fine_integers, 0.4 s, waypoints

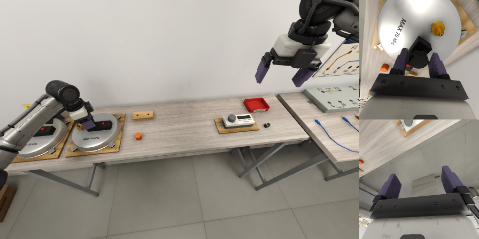R 609 -213 368, 0 0 -100, 0 -100 0, 94. L 540 490 104, 0 0 -100, 75 66 0, 50. Base. Camera 235 12 592, 62 10 -78, 16 -99 0
60941,-21330,36767,31414,-1,3,9400,53969,48973,10400,-12976,-28595,47,4972,0,0,0

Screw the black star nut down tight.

60942,-21326,36772,31414,-1,4,9400,53956,48974,10414,-12886,-28627,53,4372,-8,13,3
